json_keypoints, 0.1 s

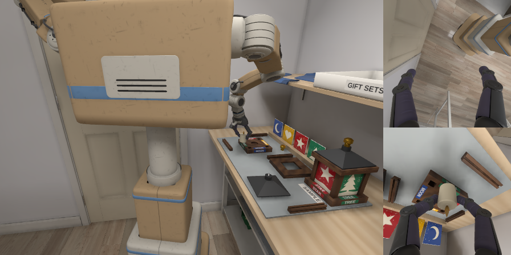R 469 -331 95, 26 -25 -93, 65 76 -3, 32, tips 0 -24 146, 0 24 146. L 274 332 408, -1 0 -100, -72 -70 1, 126, tips 0 75 146, 0 -74 147. Base. Camera -571 -188 543, 92 14 -36, 14 -99 -1
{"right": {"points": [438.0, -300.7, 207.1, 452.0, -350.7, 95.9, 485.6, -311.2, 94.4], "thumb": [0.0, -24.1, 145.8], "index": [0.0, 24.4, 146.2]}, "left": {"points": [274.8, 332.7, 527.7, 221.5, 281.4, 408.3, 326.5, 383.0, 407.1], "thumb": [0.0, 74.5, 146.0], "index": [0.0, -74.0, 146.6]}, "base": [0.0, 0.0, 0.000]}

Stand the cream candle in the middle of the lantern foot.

{"right": {"points": [451.6, -344.0, 219.6, 478.7, -376.0, 105.6, 492.4, -341.8, 105.2], "thumb": [0.0, -10.7, 141.7], "index": [0.0, 5.4, 139.8]}, "left": {"points": [274.8, 331.6, 528.0, 221.4, 280.5, 408.5, 326.4, 382.1, 407.5]}, "base": [-0.1, -0.1, 0.000]}
